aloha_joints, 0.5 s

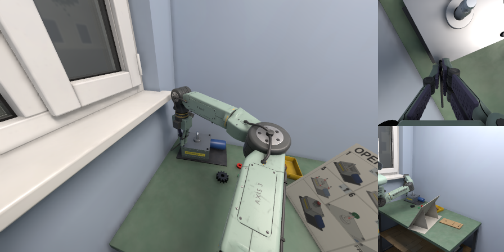R joints 20 108 -87 81 -72 96 84, 751 222 119, 0 1 -100, -35 -94 -1, 5. Torso joints 604. Base. Camera 242 27 537, 82 26 -51, 30 -95 0
[0.345, 1.890, -1.513, 1.418, -1.259, 1.668, 1.460, 0.04, 0.604, 0.000, 0.000, 0.000]

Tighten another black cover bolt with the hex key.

[0.342, 1.883, -1.506, 1.417, -1.273, 1.682, 1.296, 0.00, 0.604, 0.000, 0.000, 0.000]
